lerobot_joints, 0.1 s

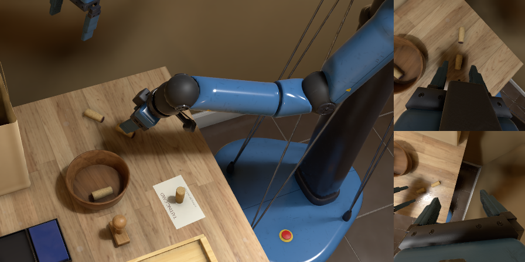R joints 1 38 84 2 -108 153, 676 -217 234, 24 3 -97, 44 -89 8, 94. L joints -16 18 84 20 -76 -39, 596 -9 79, 31 -43 -85, -81 -58 0, 52. Torso joints 820. Camera 955 859 1359, -31 -50 -81, -91 41 10
{"right_j1.pos": 0.8, "right_j2.pos": 38.3, "right_j3.pos": 84.0, "right_j4.pos": 1.9, "right_j5.pos": -108.5, "right_j6.pos": 153.4, "right_grip.pos": 100, "left_j1.pos": -16.0, "left_j2.pos": 17.9, "left_j3.pos": 83.7, "left_j4.pos": 19.9, "left_j5.pos": -76.3, "left_j6.pos": -38.9, "left_grip.pos": 56, "t1.pos": 820.2}

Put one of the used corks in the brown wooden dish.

{"right_j1.pos": 0.8, "right_j2.pos": 38.3, "right_j3.pos": 84.2, "right_j4.pos": 2.0, "right_j5.pos": -108.6, "right_j6.pos": 153.3, "right_grip.pos": 100, "left_j1.pos": -16.0, "left_j2.pos": 17.9, "left_j3.pos": 83.9, "left_j4.pos": 20.0, "left_j5.pos": -76.5, "left_j6.pos": -39.0, "left_grip.pos": 56, "t1.pos": 820.2}
